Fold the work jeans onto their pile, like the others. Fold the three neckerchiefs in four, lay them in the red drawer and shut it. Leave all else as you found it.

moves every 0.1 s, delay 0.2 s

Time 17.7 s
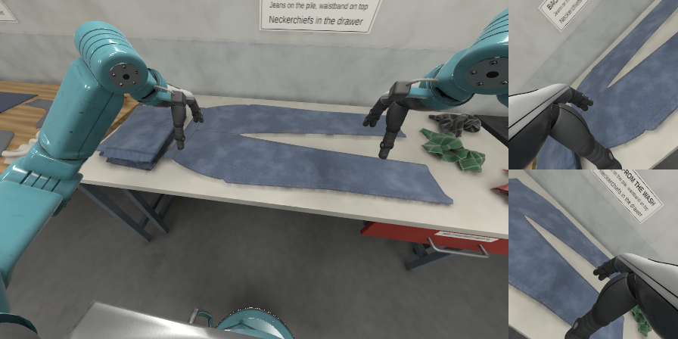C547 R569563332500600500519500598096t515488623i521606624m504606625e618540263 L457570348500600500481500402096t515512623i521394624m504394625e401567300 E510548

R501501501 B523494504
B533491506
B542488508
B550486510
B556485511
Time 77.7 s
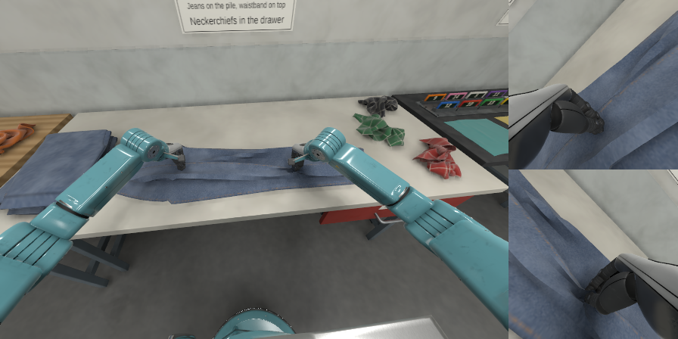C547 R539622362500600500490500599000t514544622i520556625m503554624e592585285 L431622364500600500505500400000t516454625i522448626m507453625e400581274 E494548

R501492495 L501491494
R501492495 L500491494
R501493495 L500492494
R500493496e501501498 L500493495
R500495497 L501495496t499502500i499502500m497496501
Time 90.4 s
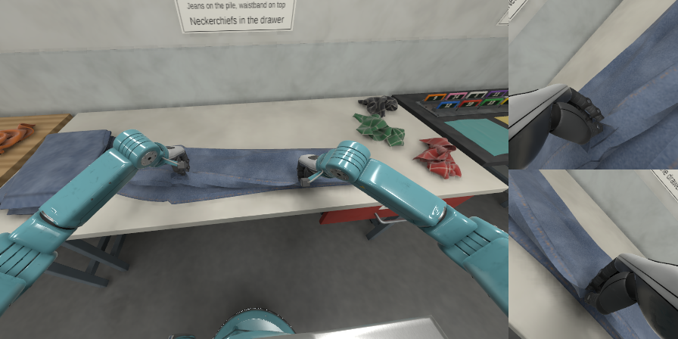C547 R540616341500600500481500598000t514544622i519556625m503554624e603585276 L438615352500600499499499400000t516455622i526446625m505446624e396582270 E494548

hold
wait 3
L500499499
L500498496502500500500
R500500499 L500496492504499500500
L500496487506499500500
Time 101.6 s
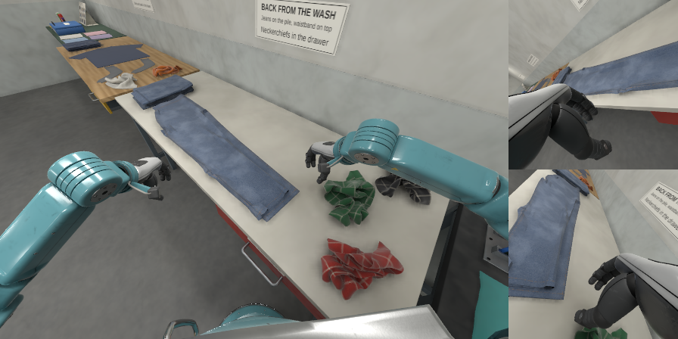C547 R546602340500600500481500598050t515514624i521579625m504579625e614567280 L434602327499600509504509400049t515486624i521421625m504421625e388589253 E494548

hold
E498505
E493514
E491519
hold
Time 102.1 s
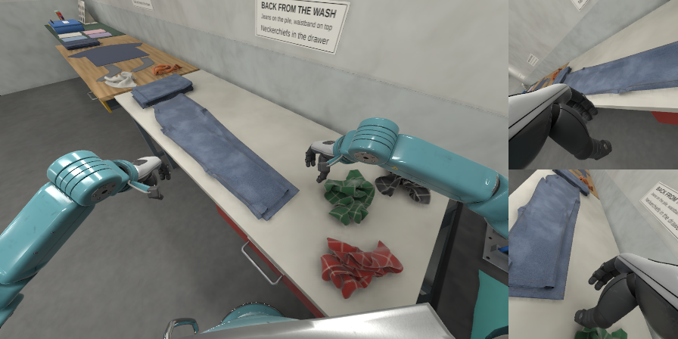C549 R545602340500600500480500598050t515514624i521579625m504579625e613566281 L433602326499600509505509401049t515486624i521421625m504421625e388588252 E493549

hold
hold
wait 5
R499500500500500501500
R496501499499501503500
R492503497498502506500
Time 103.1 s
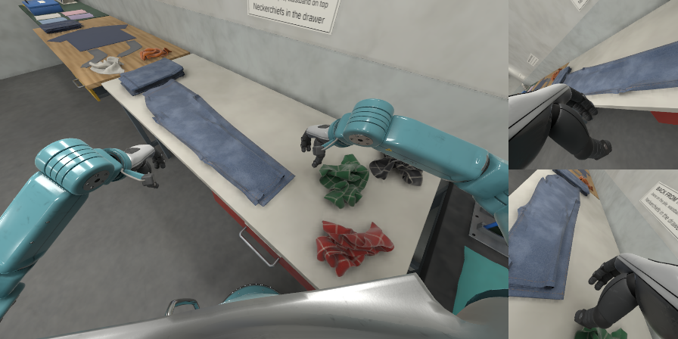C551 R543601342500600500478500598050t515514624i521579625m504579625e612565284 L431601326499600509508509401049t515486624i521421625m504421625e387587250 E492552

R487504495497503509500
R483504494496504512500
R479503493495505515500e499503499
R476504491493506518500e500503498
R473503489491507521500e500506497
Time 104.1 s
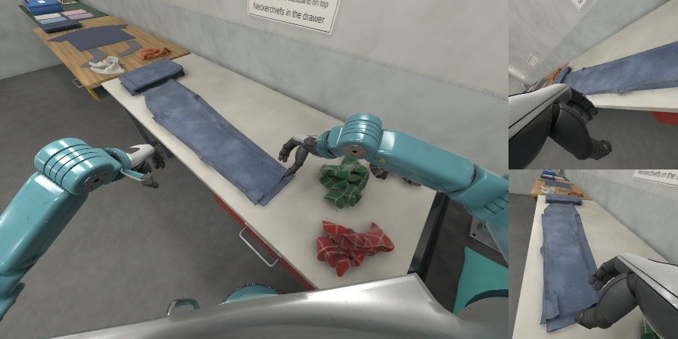C552 R521603334450585485493513599050t515514624i521579625m504579625e611571282 L431601326499600509508509401049t515486624i521421625m504421625e387587250 E492552

R469486485475514534500e498512492
R471483486471515535500e498513491
R475480488467516536500e497513490
R479478490464516537500e497514489
R484477494461516538500e497514488
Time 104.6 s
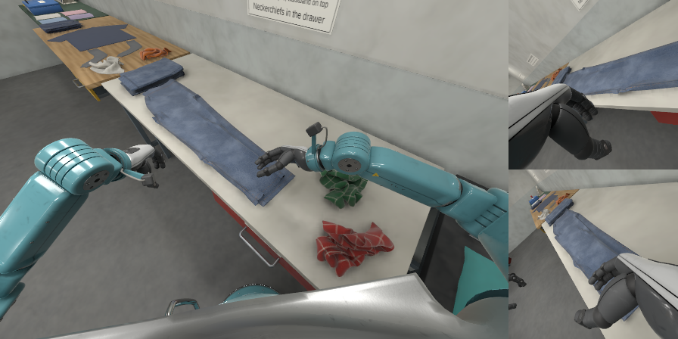C551 R502595326408534478498551586050t515514624i521579625m504579625e610577279 L431601326499600509508509401049t515486624i521421625m504421625e387587250 E492552

R490476498456515540500e497514487
R497478502451513539500e499510489
R501483505453508532500e501503495
R503489506458504524500e502498500
R504492508462502519500e503495503
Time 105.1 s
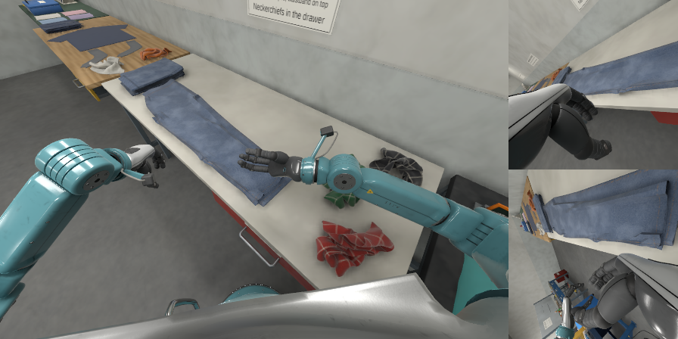C551 R495580325409459510465587535050t515514624i521579625m504579625e608584273 L431601326499600509508509401049t515486624i521421625m504421625e387587250 E492552

R505494510462502518500e503495503
R506495512462502518500e503494503
R507498514461503518500e503494503
R508500515461504517500e503495503
R509503515460505517500e503495502
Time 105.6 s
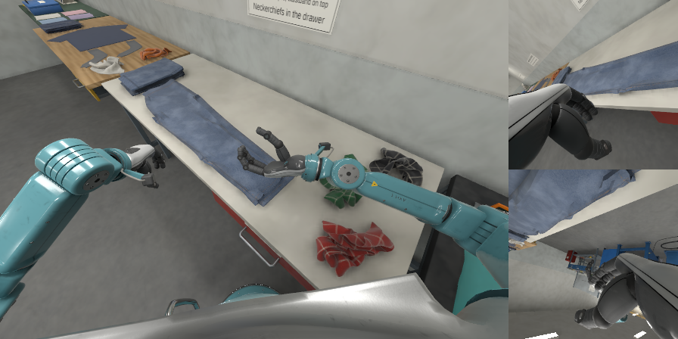C551 R498575331430449551433570478050t515514624i521579625m504579625e609582274 L431601326499600509508509401049t515486624i521421625m504421625e387587250 E492552

R509506515460505516500e503495502
R509508516461505516500e502494503
R509510515461506515500e502494503
R509513513460506514500
R509514510461506514500
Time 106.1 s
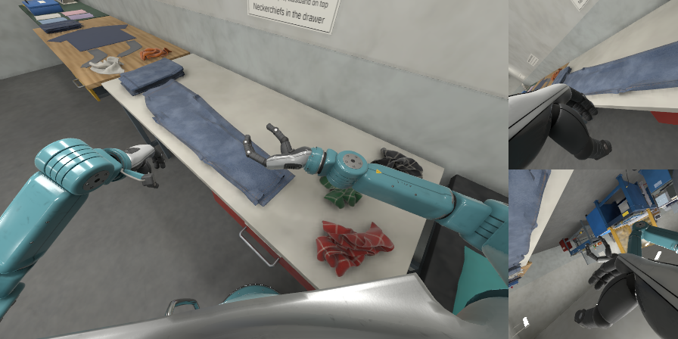C551 R504578340448480583415518451050t515514624i521579625m504579625e611579275 L431601326499600509508509401049t515486624i521421625m504421625e387587250 E492552

R509515510462507514500
R510516513464509512500e501496503
R514516522467514509500e499497505
R520517533469519503500e496498508
R525518537471522499500e493498511
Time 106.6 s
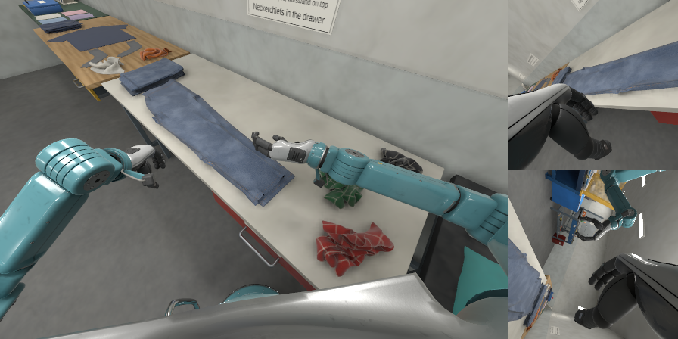C551 R509588347459529586411466469050t515514624i521579625m504579625e612576277 L431601326499600509508509401049t515486624i521421625m504421625e387587250 E492552

R525520531472520496500e492498511
R523519521472517496500e492499511
R520518510472514496500e492498511
R516516502473511496500e493498510
R512513496475508496500e493497510
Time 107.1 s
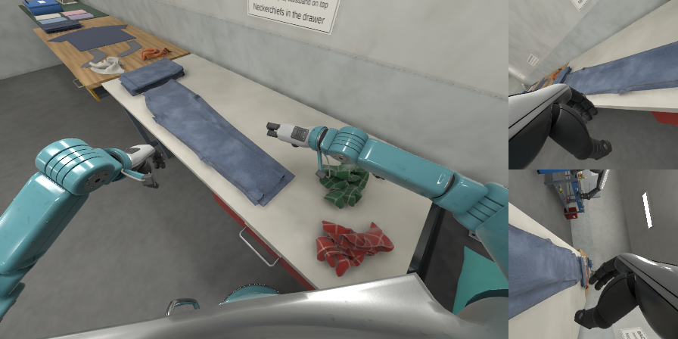C551 R523600362489575565410465525050t515514624i521579625m504579625e608574283 L431601326499600508508509401049t515486624i521421625m504421625e387588250 E492552

R508510491477505497500e493497509
R506506488478503498500e494497508
R504504486480501498500e495497507
R503501486482499498500e495498507
R502499486485499499500
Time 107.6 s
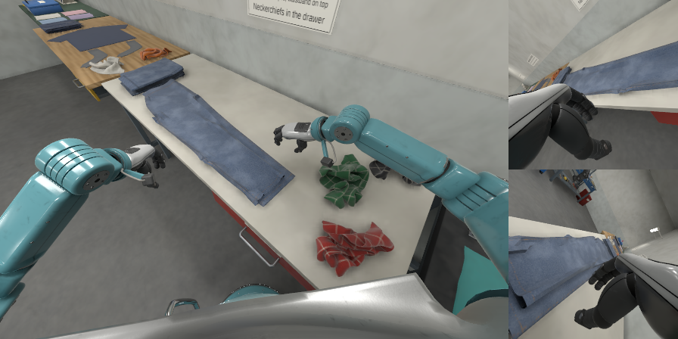C551 R529607358498595532412483545050t515514624i521579625m504579625e605573287 L431601326499600509508509401049t515486624i521421625m504421625e387587250 E492552

R501498487487499499500
R501498488489498499500
R501498491491498500500
R500498494494499500500
R500499496
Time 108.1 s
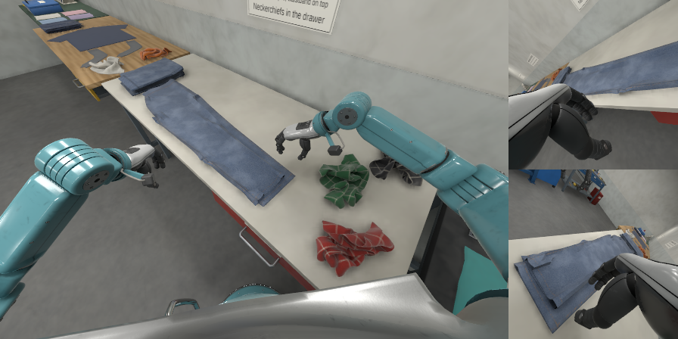C551 R530607349500600506411497546050t515514624i521579625m504579625e604572290 L431601326499600509508509401049t515486624i521421625m504421625e387587250 E492552

R500500498499500500500
R500500499499500500500
hold
hold
R500502500i500501500m500501500 L512501501500499500500t500501500i500499500m500499500
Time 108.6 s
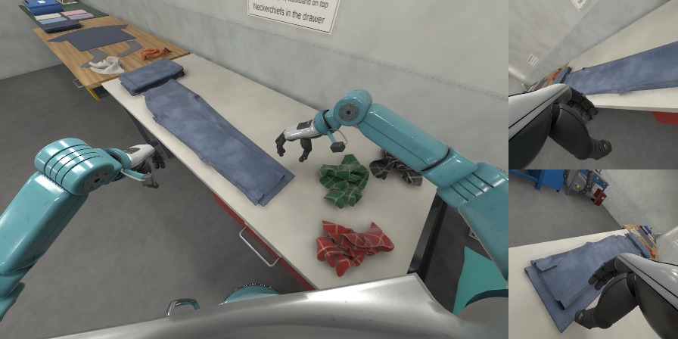C551 R530606347500600500411500545050t515514624i521579625m504579625e603571290 L431601326499600509508509401049t515486624i521421625m504421625e387587250 E492552

R499504501500499500500t500498500i500502500m500502500 L524501502499498500500t500502500i500498500m500497500
R499508501t500497500i500504500m500503500 L536503504498498500500t500504500i500496500m500496500
R499509501500499500500t500498500i500502500 L542505505498497500500t500502500i500498500m500498500
R499511501t500496500i500504500m500505500 L545508504498497500500t500505500i500496500m500496500
R498511501500499500500t500498500i500502500m500502500 L545509503498497499500t501502500i500498500m500498500
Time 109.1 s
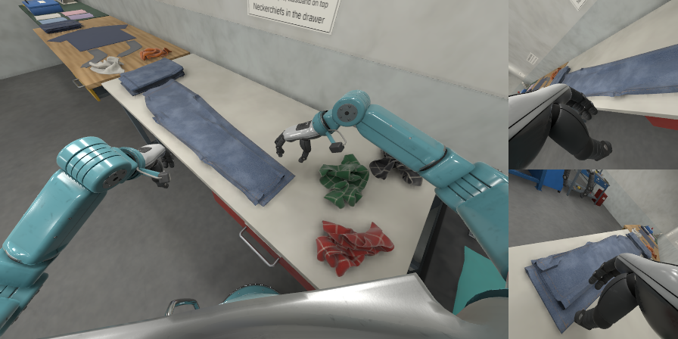C551 R529608347500600500410500544053t515513624i521581625m504581625e603572290 L440602326499600507510507401054t515487624i521419625m504419625e394590256 E492552

R498512501t500494500i500506500m500505500 L544511503498497499500t501506500i500494500m500494500
R499512501501499500500t500498500i500502500m500502500 L543512504498497500500t500502500i500498500m500498500
R499513501500499500500t501494500i500506500m500506500 L542513503498497500500t500506500i500494500m500494500
R499513500500499500500t501498500i500502500m500502500 L542514503498497499500t500502500i500499500m500499500e534503512
R498514500500499500500t500494500i500505500m500505500 L541515502498497499500t500505500i500495500m500495500e532502510
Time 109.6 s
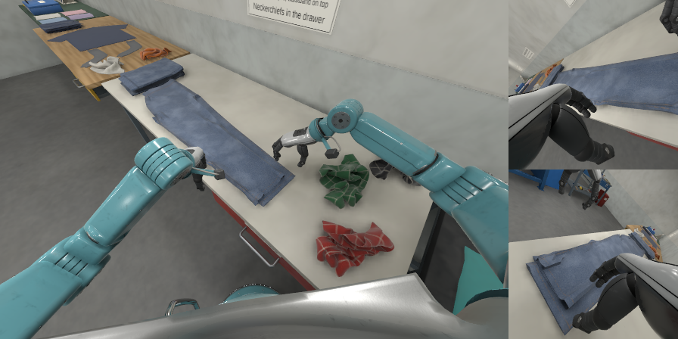C551 R529614348500600500410500543064t515507624i521587625m504586625e602574290 L463607328499600503516503401065t515493624i521413625m504413625e414595267 E492552

R498514501t500496500 L539516502499497500500
R499515501500499500500 L539518502500496500500
R499516500500498500500 L538521502500496499500
R499518500 L537525501500496499500
R498518501500499500500 L536527501500497500500e526498502
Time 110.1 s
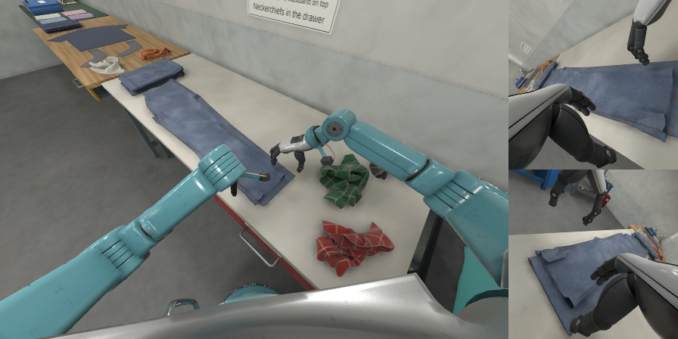C551 R528621348500600500409500541075t515502625i522592625m504592625e600577289 L484615329499600500522500402075t515498624i521408625m504408625e432597271 E492552

R499518501 L533526501500497500500e519492508
R499516500501499500500 L529524501501497499500e514490511
R499513500 L522521500501497499500e511491510
R499510500500499500500 L516515500e509492508
L509508500e505495505
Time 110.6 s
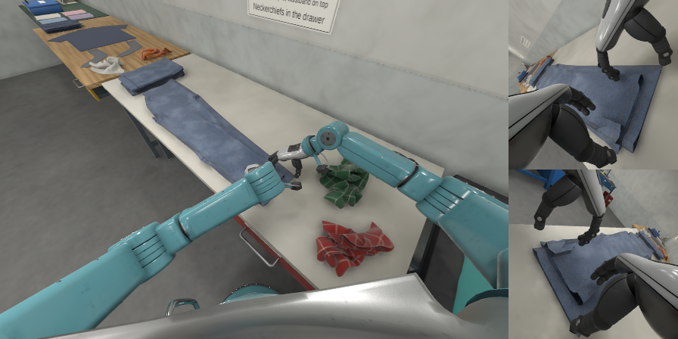C551 R527630349500600500408500539075t515502625i522592625m504592625e598580288 L502629329499600500528500404075t515498624i521408625m504408625e444595274 E492552

R500502500
hold
R500500500
hold
R499502500 L499503501
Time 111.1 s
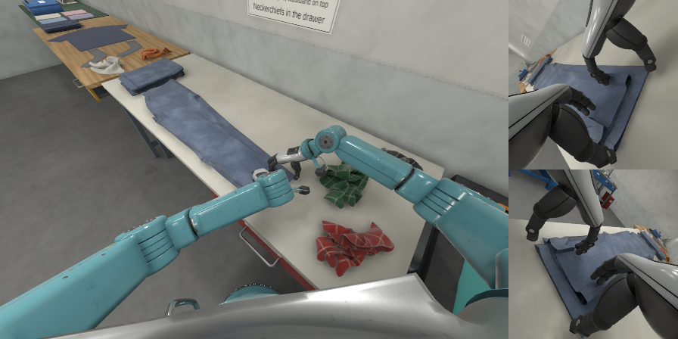C551 R527633349500600500408500538075t515502625i522592625m504592625e597581288 L507633329500600501529501404075t515498624i521408625m504408625e447593276 E492552

R498506500 L499507502499499500500e499498502
R497510501 L498510502e498497503
R498511502 L498510503e497497504
R498509501 L498509502e497498503
hold
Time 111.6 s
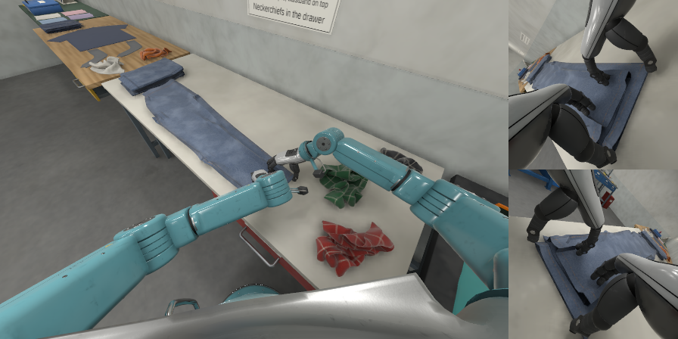C551 R526636349500600500408500538075t515502625i522592625m504592625e595582288 L506636330500600500530500405075t515498624i521408625m504408625e446592277 E492552

hold
hold
hold
R500502500 L500502500
R500503500 L500503500
R500504500 L500504500
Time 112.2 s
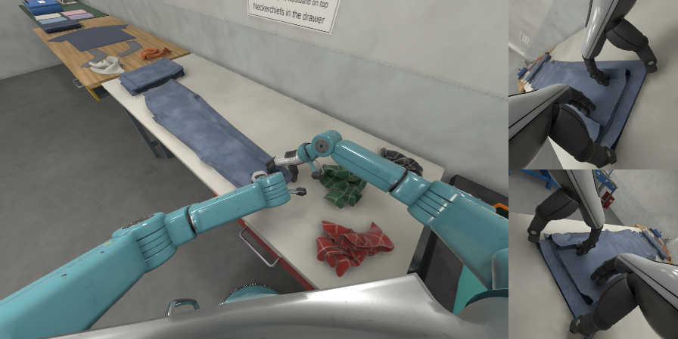C551 R526637349500600500408500539075t515502625i522592625m504592625e595583288 L506637330500600500530500405075t515498624i521408625m504408625e446592277 E492552

R500504500 L500503500m501500500
R500504500 L500503500
Ri499500500m501501500
L500503500
Ri499501500
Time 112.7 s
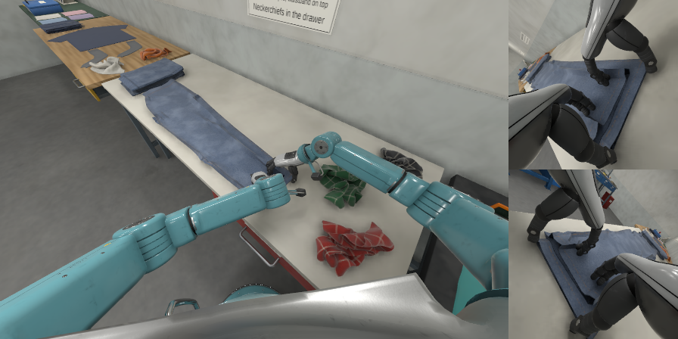C551 R526638349500600500408499539075t515501625i521592625m504592625e595583288 L506638330500600500530500405076t515499624i521408625m504408625e446592277 E492552

Lm500500501
hold
Rm500502501
Lm501499501
Rt500502500i500498500m500498501 Lt500497500i500502500m500502500
Rt500504500m500498500 Lt500493500i500504500
R500504500t500513501i500492501m500495500 Lt500487501i500508501m500504500
R501504500t500502500i500498500m500499500 Lt500486500i500510500m500506500
Rt500511500i500491500m500495500 Lt501488500i499510500m500506500
Rt501520497i499484499m500492499 Lt501492499i499509500m500507500
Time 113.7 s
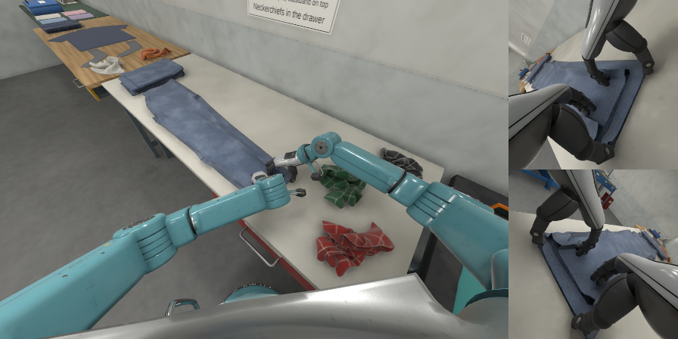C551 R525638349499600501408499538066t515509625i521589626m504590625e595583288 L506638331500600501530501405064t515490625i521411626m504410625e446592277 E492552

Rt502528495i499479498m500488499 L500504499m500506500
R502504500t501523495i500480498m500486499 Lt499500500i500504500
Rt500510498m500487499 Lt499506500i500500499m500502500
R503504500t499499501i500493499m500490500 Lt499510501i500498500
Rt499495502i500497500m500493500
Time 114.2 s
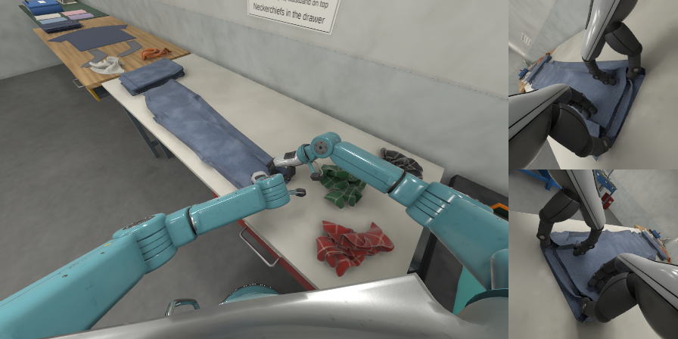C551 R525639349499600500408499538024t517535621i521570624m504579624e595583288 L506638331500600501530501405050t516481624i521418626m504415625e446592277 E492552

R503505499t499494502i500499500 Lt500505500
Rt499495501m500497500 L500503499t500499500i500502500m500503501
Rt500493502i500502501m500500501 Lt500496500m500501501
Rt500487502i500509501m500505501 L500504499t501486499i500508500m500504500
Rt500484501i500512501m500509501 Lt501478497i500514499m500508499
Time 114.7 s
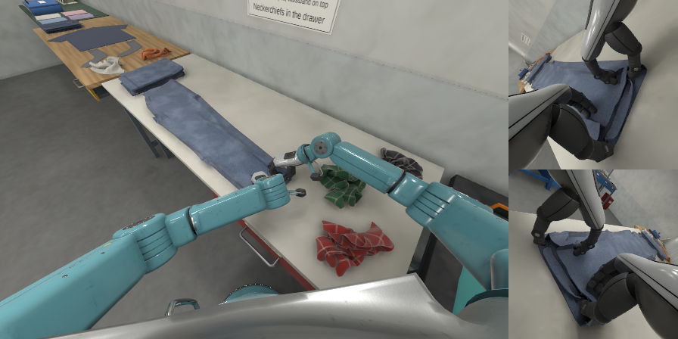C551 R525639349499600501408499538026t515530623i521568624m504572624e594583288 L506638331500600501530501405059t515489625i521417625m504414625e446592277 E492552

R502505500i500513500m500509500 Lt501479496i499516498m500510499
R501504500i500512501m500508501 L500503499t501489498i499512498m500509499
Ri500510500 Lt500498500i500507499m500507500
Ri501508500m499504501 L500504499t499504501i500503500
Rt500502500i501501500m499499500 Lt499504501i500501500
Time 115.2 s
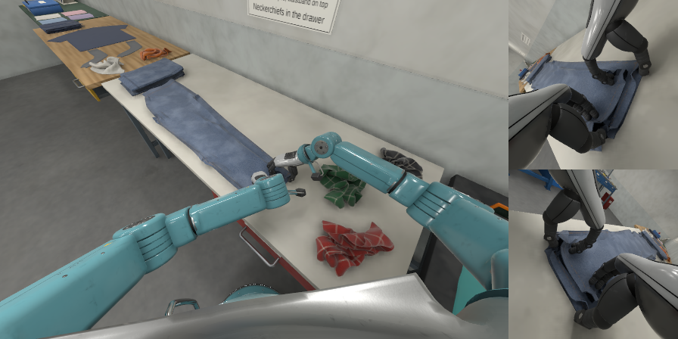C551 R526638349499600501408499538053t515513624i521580625m505582625e595583288 L506638331500600501530501405026t516468622i521430624m504422624e446592277 E492552

Rt500505500i500497500m500499500 Lt499506501i500498500m500502500
Rt500512499i500492500m500497500 L500503498t500510502i500494501m500500501
Rt500501500i500499500m500500501 Lt500513501i500491501m500498500
Rt500507499i500494500m500497500 Lt500511501i500491501m500498500
Rt500494501i500500501m500498501 Li501492501m500499500
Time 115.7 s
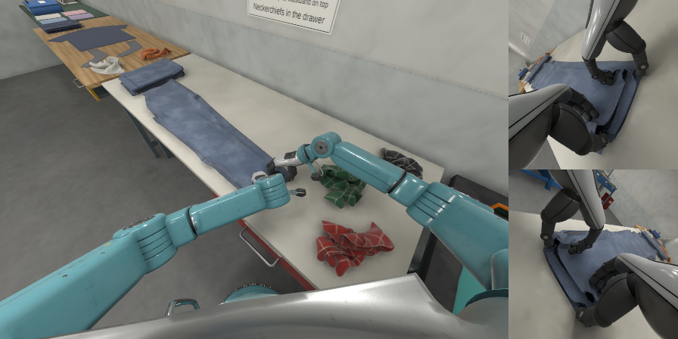C551 R526639349499600501408499538045t515520624i521579625m505581624e595583288 L506638331500600501530501405037t515477624i521428625m504422625e446592277 E492552

Rm499498501 Li501493501
Li501493501m500501501
Rt500501500i500498500m500497501 Lt500497500i500499501m500502501
Rt500505499i500497499m500499500 Lt500496500i500501500m500501500
Rt500511498i500493498m500497499 Lt500489499i500506499m500503499
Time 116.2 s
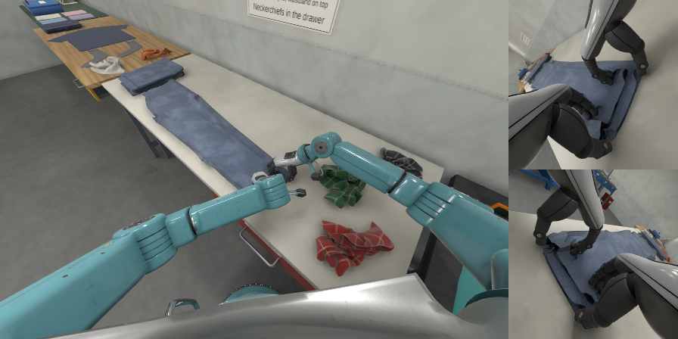C551 R526638349499600501408499538048t515515625i521578626m504579625e595583288 L506638331500600501530501405049t515485624i521422626m504420625e446592277 E492552

Rt500502500i500498500m500499500 Lt500499500i500501500m500501500
Rt500504500i500495500m500497500 Lt500496499i500504499m500502500
Rt500506499i500493499m500496500 Lt500494499i500506499m500504500
Rt501508499m500495500 Lt500492499i500507499
Rt501512497i500490498m500494499 Lt501486497i499510498m500507499
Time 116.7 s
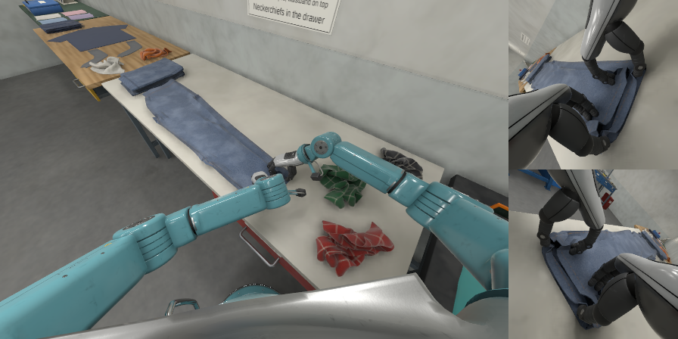C551 R525638349499600501408499538038t515523624i521574625m504576625e595583288 L506638331500600501530501405039t515479624i521427625m504421625e446592277 E492552

Rt501511497i500490498m500494499 Lt502481495i499514497m500509499
Rt501515496i500487498m500492499 Lt502480493i499516496m500511498
R502504500t501513496i500489498m500492499 Lt501484495i500512497m500511498
R502504500t501513496i500489498m500491499 L500504499t500491497i500508498m500509498
Rt500506498i500493498 Lt500497500i500505499m500505500
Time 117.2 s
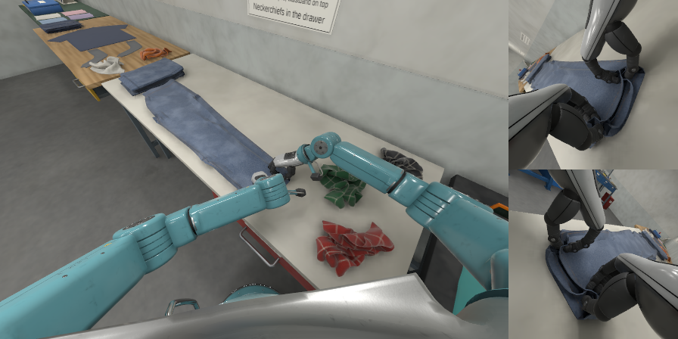C551 R525639349499600500408499538010t517540620i521561623m505569624e595583288 L506639331500600500530500405006t517457619i520442622m504430624e446592277 E492552

R503504500t499500501i499496499m500496500 Lt499501501i500503500
R503505500t499498502i499497500 Lt499503502i500502501m500501501
Rt499496502i500499500m500499501 Lt499504502i500501501
Rt499499501i500497500m500498501 Lt499502501i500502500m500502500
Rt500505499i500495499m500497500 Lt500497499i500505499m500504500
Rt501509497i499493498m500496499 Lt500493498i500506498m500505500
Rt502517493i499487496m500492498 Lt501485494i499512495m500507498
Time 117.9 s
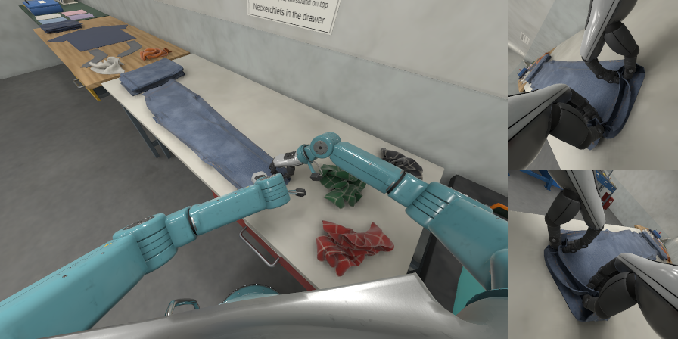C551 R525639349499600500408499538007t516539622i521559624m504563624e594583288 L506639331500600500530500405005t517460621i521443624m504435624e446592277 E492552

R503504500t502518491i499485494m500492497 Lt501482492i499514494m500508497
Rt502518492i499485494m500493498 Lm500507498
R503505500t502519491i499484494m500494498 Lt502482492i499515494m500506498
hold
Ri500483494m500494498 L500504499t502482492i500516494m500506498
Rt503520491m500493498 Lt502481491i500517493m500506498
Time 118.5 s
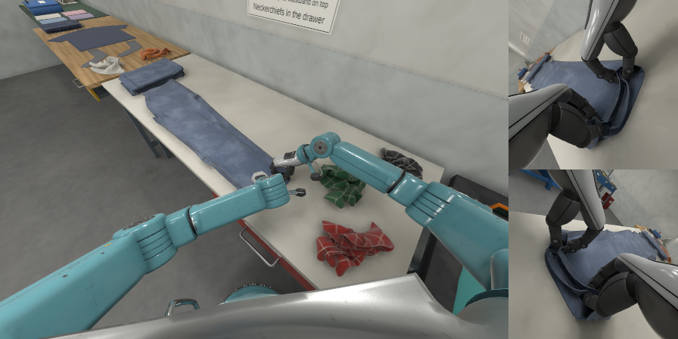C551 R525639349499600500408499538001t516542621i520558624m504558623e594584288 L506639331500600500530500405000t516457621i519443624m504441623e446592277 E492552

Ri500483493
R503505500i499483493 L500504499t502480491i499517493m500506498
Rt502522490i498482493m501493498
Li501518493
R503505500 L499504499t503479490m501507497
Rt502523489i499481492m500493497
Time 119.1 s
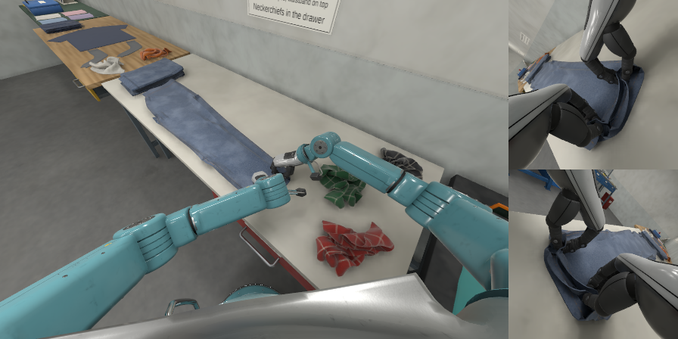C551 R525639349499600500408499538000t517542622i521557625m504556624e594583288 L506638331500600500530500405000t516457622i519444625m504442624e446592277 E492552

Li501519492
R503505500t502524489
R503505499
Lt504478490
R503504499m500493497 L499503499
R503502499 L499501499e498497503
R502498498t501524488 L499497499m500507498e497494506
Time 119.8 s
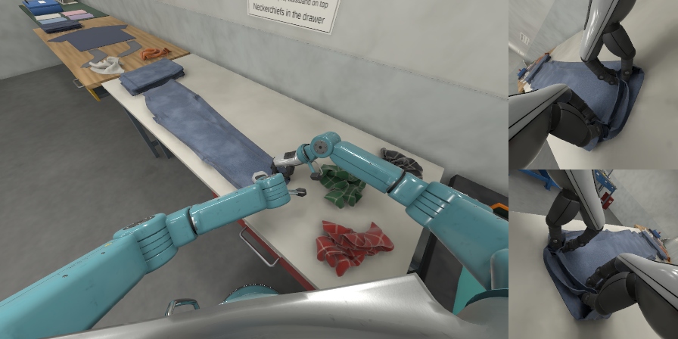C551 R525638350499600500408499539000t518542623i525556625m504555624e594583288 L506638331500600500530500405000t514458622i517445625m505443623e446592277 E492552

R502492498 L500492499e497492507
R502487498 L501487499t504477489e498490509
R501483499 L501482500i503520491e497487512
R500480500 L500480500e496484514
R500478500 L500479500e496482514
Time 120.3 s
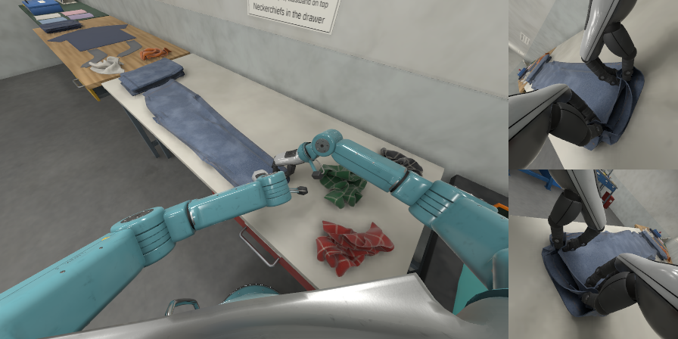C551 R526635348500600500408500539000t518542623i526556625m504552623e596582288 L506635330500600500530500405000t514457622i517444625m504445624e445589280 E492552

R500476500i494482492 L500476500e496479516
R500472500 L500472500e496475518
R500470500t502524489i496481492 L500469501m500506497e496471519
R501468501i500479491 L500469500e496468518
R501472500 L499472500e497469515
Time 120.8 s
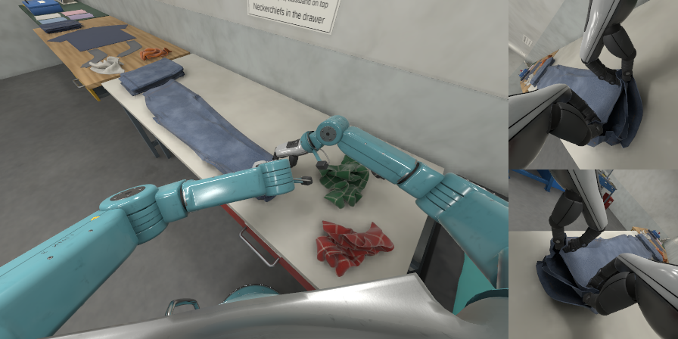C551 R526623348500600500408500539000t516543622i519557625m503553623e598578290 L506623330500600500530500405000t515457622i518444625m504445624e443579288 E492552

R501476500i500477490m501494497 L500477500e498473512
R500484500t501523488 L500484500e499481508
Rm501493497
R500498500
hold
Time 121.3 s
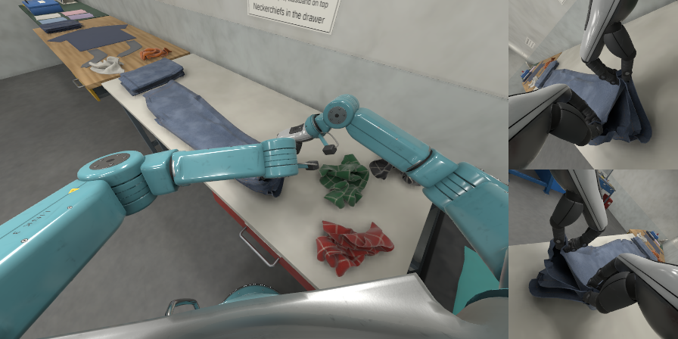C552 R526610348500600500408500539000t516545622i520558626m504553623e599573292 L506610331500600500530500405000t515457622i518444625m504445623e441564295 E492552

hold
hold
hold
hold
hold
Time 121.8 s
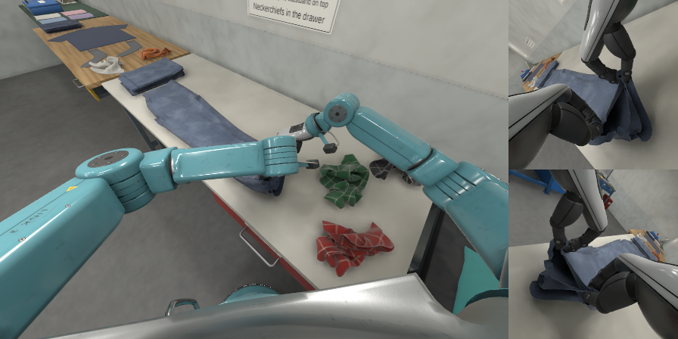C552 R526610348500600500408500538000t516545622i520558626m504553623e599573292 L506610331500600500530500405000t515457622i518444625m504445623e441564295 E492552

hold
L501504499
R500501499 L502509499
R500502499 L502514499
R501502498 L502517499
R501502497 L502519498
R501502497 L502519498
R502503498 L501517498
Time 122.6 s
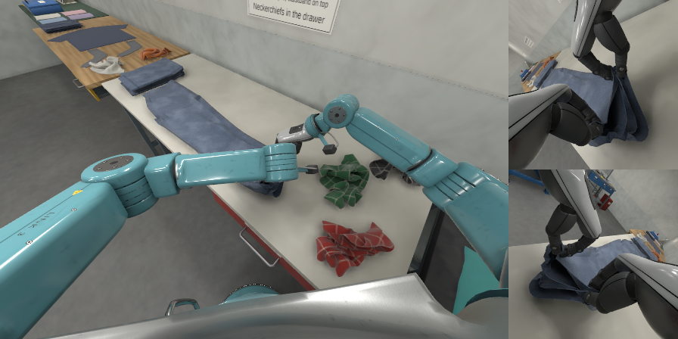C552 R526611348500600500408500538000t516545622i520558626m504553623e599573292 L507615330500600500530500405000t515457622i518444625m504446623e442567294 E492552

R502502498 L500515499
R502502499 L500513498
R502501499 L500511498
hold
hold
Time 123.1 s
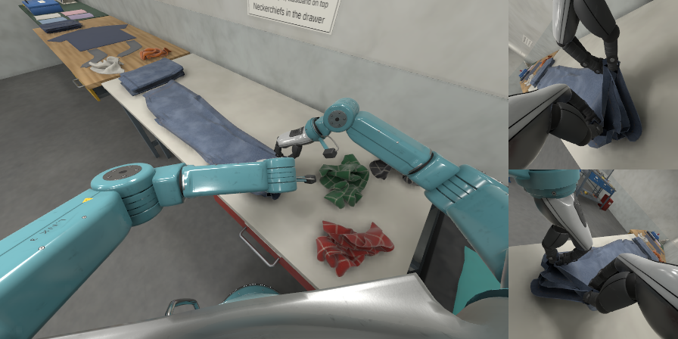C552 R526613346500600500408500538000t517545622i519558626m504553623e600574291 L508623330500600500530500405000t515457622i518444625m504446623e443572292 E492552

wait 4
L498503499t503479490i502519492m501504498
L498503498500500501500t502491496i502510496m501500500
L498503498501500501500t501506501i502498500m500494502
L499503497502500501500t500509502i502497500
L499503497502500501500t499516502i502490500m499490501
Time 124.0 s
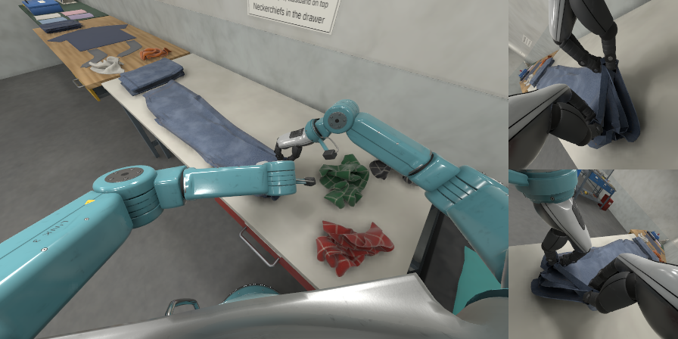C552 R526613346500600500408500538000t517545622i519558626m504553623e600574291 L508624330500600500530500405000t515457622i518444625m505446623e443572292 E492552

R501499500 L500501498502500501500t500509502i502494501m500497501
L500501498502500501500t500508500i501492500m500494500e501497501
L500501498502500501500t500502500i500498500m500498500e501498501
L500500499502500501500t500507500i500493500m500492500e501502499
L501500499502500501500t500502500i500498500m500497500e501506497
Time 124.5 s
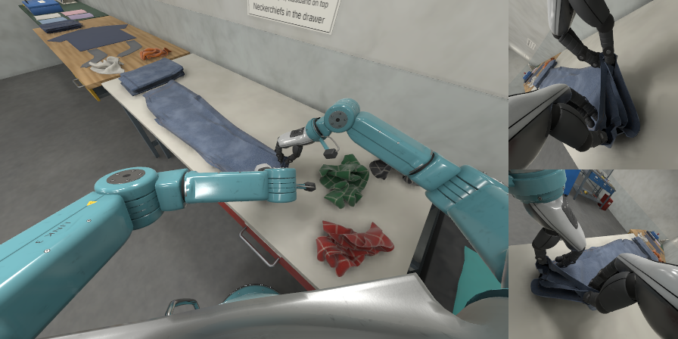C552 R526612347500600500408500538000t517545622i519558626m504553623e600574291 L508626329499600504530504405019t515471624i521436625m504437625e444572291 E492552

L501500498502500501500t500507500i500494500m500493500
L501501498502500501500t500502500i500498500m500498500
L501501499502500501500t500507500i500493500m500493500
L500501499502500500500t500502500i500498500m500498500e500505497
L500500498502500500500t500507500i500493500m500493500e500506497
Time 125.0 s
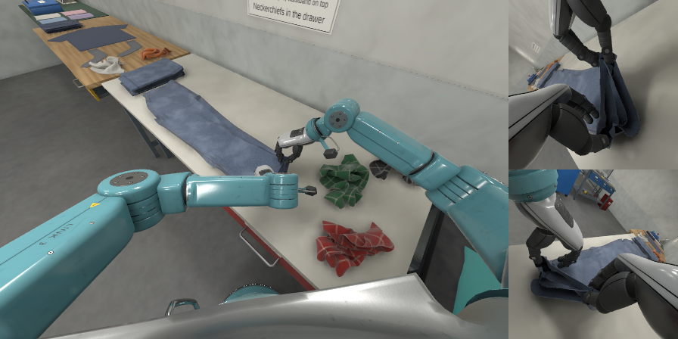C551 R526612347500600500408500538000t517545622i519558626m504553623e600574291 L508626328497600508530508405033t515477624i521429625m504429625e444574291 E492552

L500500498502500501500t500503500i500498500m500498500e501504498
L501500499503500501500t500508500i500493500m500494500e502504498
L501500499t500502500i500499500m500499500e502505496
L501501498502500501500t500507500i500494500m500494500
L501501498502500501500t500502500i500498500m500498500
